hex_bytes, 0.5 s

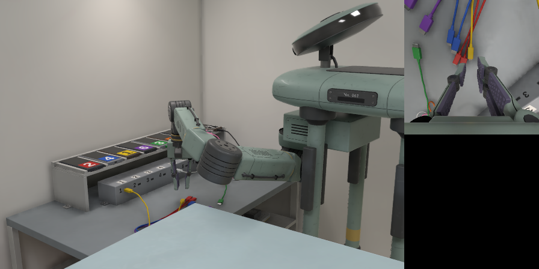R -76 506 1408, 0 100 1, -100 0 7, 22. Base. Camera 570, 0 23 97, 100 2 0

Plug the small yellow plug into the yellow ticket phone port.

84A7EC8837FA80E86CD0D800800800
